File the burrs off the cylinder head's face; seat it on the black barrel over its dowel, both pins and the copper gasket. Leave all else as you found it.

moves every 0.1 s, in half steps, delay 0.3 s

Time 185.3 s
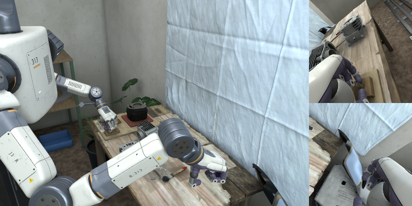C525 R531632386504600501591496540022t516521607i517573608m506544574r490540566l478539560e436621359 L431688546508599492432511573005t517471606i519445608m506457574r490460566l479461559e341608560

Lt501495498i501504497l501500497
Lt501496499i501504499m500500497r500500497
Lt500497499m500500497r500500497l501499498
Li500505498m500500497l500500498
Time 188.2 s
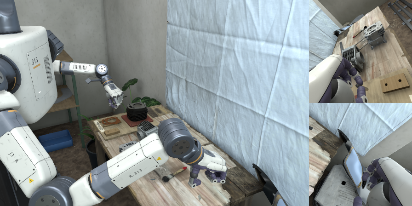C525 R531632386504600501591496540022t516521607i517573608m506544574r490540566l478539560e436621359 L441659564508599492432511573000t518465606i519448608m507455563r490457556l478458551e344599568

L551514593e581490535
L545516582
L535514563
L521510539
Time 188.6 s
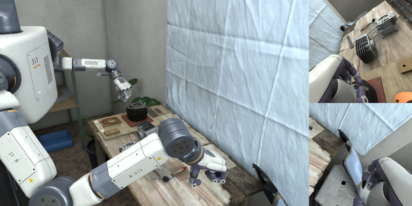C525 R531632386504600501591496540022t516521607i517573608m506544574r490540566l478539560e436621359 L451659583508599492432511573000t517465606i519448608m507455563r490457556l478458551e358599576

L509506516
hold
L500500500
hold
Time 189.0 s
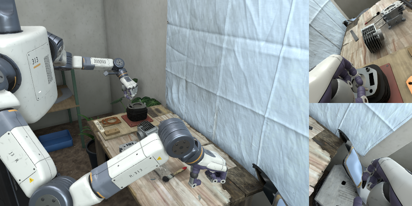C525 R531632386504600501591496540022t516521607i517573608m506544574r490540566l478539560e436621359 L458661594508599492432511573000t517465606i519448608m507455563r490457556l478458551e371598580

L500500500
L500508496504500500500
L499514494510500497500
L498516492511500496500
L499514494511500496500
L500512496
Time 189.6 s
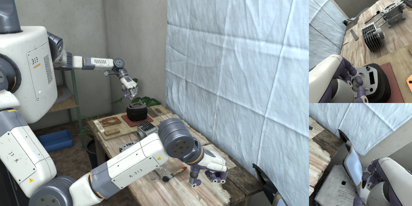C525 R531632386504600501591496540022t516521607i517573608m506544574r490540566l478539560e436621359 L458662594508599493432510573000t517465606i519448608m507455563r490457556l478458551e371598580

L499510498
L500508500
L503506501
L503504501
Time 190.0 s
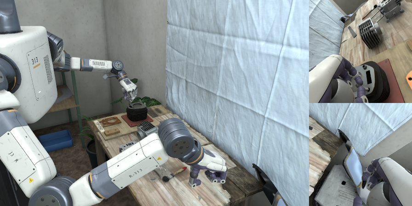C525 R531632386504600501591496540022t516521607i517573608m506544574r490540566l478539560e436621359 L458665593510599500432507573000t517465606i519448608m507455563r490457556l478458551e369599579

L500506500
L500508500
L500510500
L500512500
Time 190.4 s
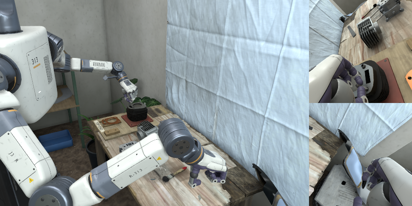C525 R531632386504600501591496540022t516521607i517573608m506544574r490540566l478539560e436621359 L458666593510599500432507573000t517465606i519448608m507455563r490457556l478458551e369600579

L500514500
L500510500
hold
hold
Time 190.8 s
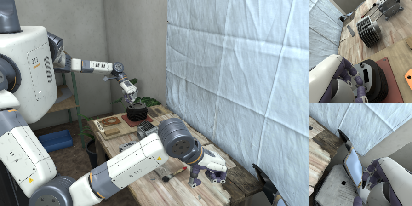C525 R531632386504600501591496540022t516521607i517573608m506544574r490540566l478539560e436621359 L458668593510599500432507573000t517465606i519448608m507455563r490457556l478458551e370601578

Lt500497499i502506495
hold
Lt500499500i501503498
Lt501500500i498500501
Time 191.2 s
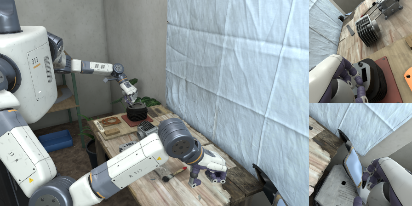C525 R531632386504600501591496540022t516521607i517573608m506544574r490540566l478539560e436621359 L458669593510599500432507573000t517465606i519448608m507455563r490457556l478458551e370601578

Lt500502500i497497501
Lt500504500i498495500
Lt499511499i498485499m500501503r500501502l500501501
Lt498519503i497476499m500501507r500500504l500500503
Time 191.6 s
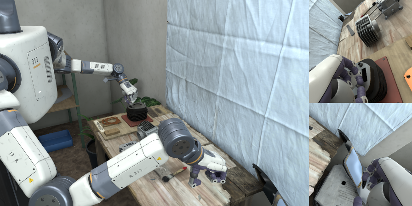C525 R531632386504600501591496540022t516521607i517573608m506544574r490540566l478539560e436621359 L458669593510599500432507573000t517466607i520448608m507455563r490457556l478458551e370601578

Lt498513501m500502507r500501504l500501504
Lt498507500m500501507r500502507
Li500497500m500500505l501502505
Lt500500499l501502503
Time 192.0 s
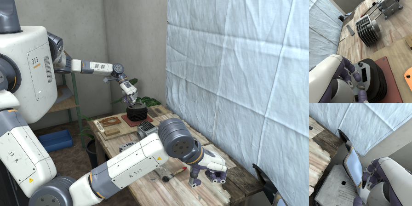C525 R531632386504600501591496540022t516521607i517573608m506544574r490540566l478539560e436621359 L458669593510599500432507573016t517476607i517434608m507456566r490458558l478459552e370601578

L500498500r500500502l501501503
L500496500t501500500m500500501
L500492500r500500501l500500501
L500488500l500500501
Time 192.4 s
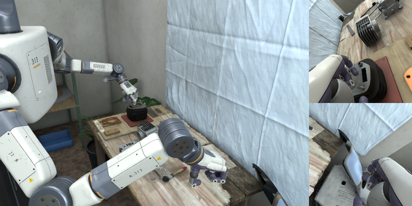C525 R531632386504600501591496540022t516521607i517573608m506544574r490540566l478539560e436621359 L458669593510599500432507573029t515483607i516422607m507457573r490460565l479461558e370601578

L500484500
L500478500e492484507
L494478497500496500500
L484482491498488501500
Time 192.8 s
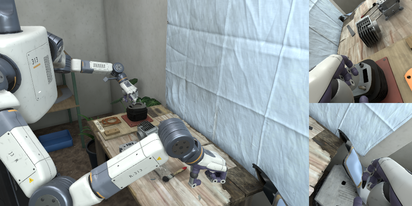C525 R531632386504600501591496540022t516521607i517573608m506544574r490540566l478539560e436621359 L458668593510599500432507573028t516483607i516423607m507457574r490460566l479461559e370601578

L470488487498478501500
L460486481498470501500
L456486479499464503500
L457488480497462504500
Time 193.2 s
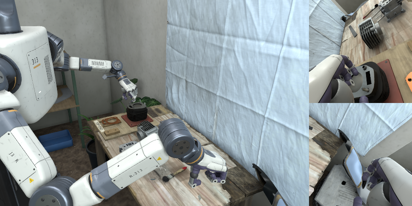C525 R531632386504600501591496540022t516521607i517573608m506544574r490540566l478539560e436621359 L457664592510600500430507571028t516483607i516423607m507457574r490460566l479461559e366598579

L463492482497462504500
L465496483496462502500e442512461
L468498483498462501500e448528451
L470500487499462503500e456538445
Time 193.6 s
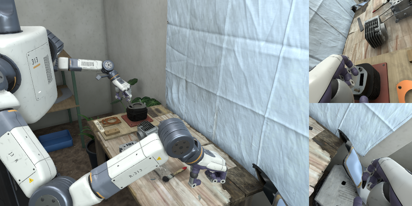C525 R531632386504600502591495540022t516521607i517573608m506544574r490540566l478539560e436621359 L448661589508600501415506553028t516483607i516423607m507457574r490460566l479461559e352598574

L472500486499462503500e462530448
L472500486497462504500e462510460
L472500486497462504500e460494469
L472500486497462504500e464498467
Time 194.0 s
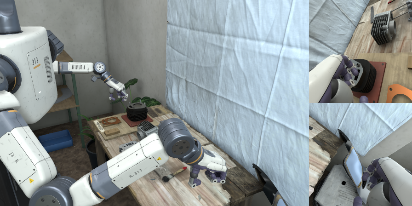C525 R531632386504600502591496540022t516521607i517573608m506544574r490540566l478539560e436621359 L442660586507600502405506532028t516483607i516423607m507457574r490460566l479461559e341602565

L472504486498462501500e467510457
L469506485498462501500
L468518483499462503500
L465532483497462504500
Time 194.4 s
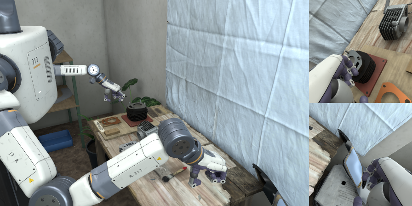C525 R531632386504600501591496540022t516521607i517573608m506544574r490540566l478539560e436621359 L436660583503600502400503502028t516483607i516423607m507457574r490460566l479461559e334603557

L460550481497462504500
L456564479497462504500
L459568479499468503500
L468560483498476501500
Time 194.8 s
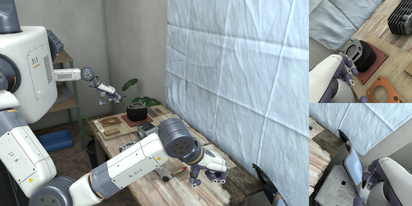C525 R531632386504600501591496540022t516521607i517573608m506544574r490540566l478539560e436621359 L429664579502600501403502475028t516483607i516423607m507457574r490460566l479461559e328608545

L478540489500484500500
L490520494
hold
hold
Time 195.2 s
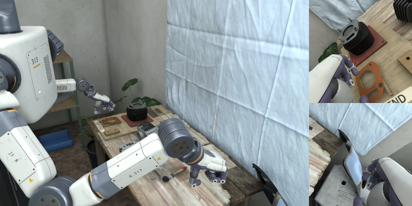C525 R531632386504600501591496540022t516521607i517573608m506544574r490540566l478539560e436621359 L421676576500600500411500454028t516483607i516423607m507457574r490460566l479461559e327616529

L503522501
L505544502
L505552502
L505544502
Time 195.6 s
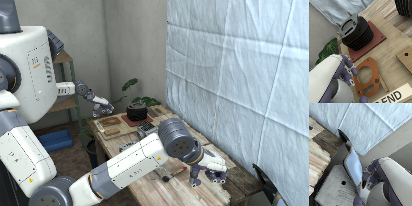C525 R531632386504600501591496540022t516521607i517573608m506544574r490540566l478539560e436621359 L420679575500600500413500451028t516483607i516423607m507457574r490460566l479461559e327618525

L503536501
L500526500
L500514500
hold
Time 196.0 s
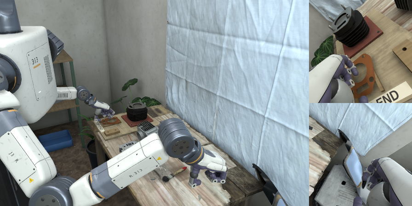C525 R531632386504600501591496540022t516521607i517573608m506544574r490540566l478539560e436621359 L421688575500600500413500451028t516483607i516423607m507457574r490460566l479461559e329621525

hold
hold
Lt501494499i500505500
hold
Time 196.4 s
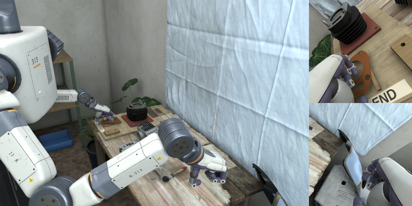C525 R531632386504600501591496540022t516521607i517573608m506544574r490540566l478539560e436621359 L421691575500600500413500451028t516483607i516423607m507457574r490460566l479461559e330622525

hold
Lt500498500i500505500
Li501505500
Lt500501500
Lt500504500i501505500
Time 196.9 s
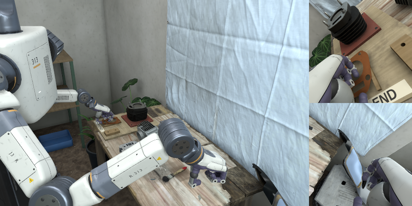C525 R531632386504600501591496540022t516521607i517573608m506544574r490540566l478539560e436621359 L421691575500600500413500451021t517478606i517427607m507457574r490460566l479461559e330622525

Li500505500
hold
Li500505500
Li501505500
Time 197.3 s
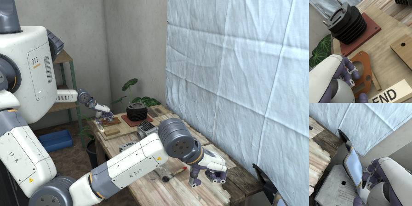C525 R531632386504600501591496540022t516521607i517573608m506544574r490540566l478539560e436621359 L421691575500600500413500451019t517479606i518433608m507457574r490460566l479461559e330622525

Li500501500
Lt500496499i500502498m500500499r500500499l500500499
Lt500495499i501502498m500500497r500500497l501500497
Li501503498
